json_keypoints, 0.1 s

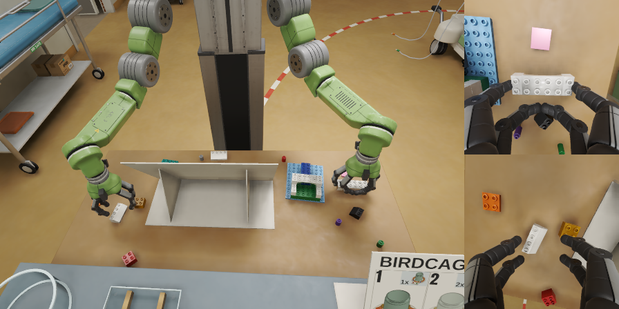R 544 -340 55, 0 0 -100, -34 94 0, 62, tips 19 -39 146, 18 39 147, -18 39 147, -18 -38 147. L 451 424 38, 1 0 -100, 7 100 0, 89, tips 18 53 146, 18 -51 146, -18 -6 139, -18 7 139. Base. Camera 1011 117 802, -68 -10 -73, -7 100 -7
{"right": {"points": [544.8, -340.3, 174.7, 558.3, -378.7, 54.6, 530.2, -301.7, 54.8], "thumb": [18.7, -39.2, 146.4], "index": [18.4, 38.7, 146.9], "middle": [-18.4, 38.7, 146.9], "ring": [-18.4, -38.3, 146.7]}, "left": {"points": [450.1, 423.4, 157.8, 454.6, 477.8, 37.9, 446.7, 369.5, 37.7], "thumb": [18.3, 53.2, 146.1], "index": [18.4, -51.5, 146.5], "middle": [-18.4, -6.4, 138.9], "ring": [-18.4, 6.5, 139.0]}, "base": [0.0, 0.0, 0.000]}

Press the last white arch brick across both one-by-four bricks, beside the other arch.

{"right": {"points": [544.6, -340.4, 174.7, 558.2, -378.8, 54.6, 530.1, -301.6, 54.8], "index": [18.4, 38.7, 146.6], "middle": [-18.4, 39.0, 146.9], "ring": [-18.4, -38.7, 146.7]}, "left": {"points": [453.1, 408.2, 198.0, 457.0, 455.2, 78.0, 450.2, 361.3, 77.9], "thumb": [18.3, 18.9, 142.2], "index": [18.4, -4.3, 136.5], "middle": [-18.4, -3.2, 137.5], "ring": [-18.4, 2.9, 137.5]}, "base": [-0.1, 0.0, 0.000]}
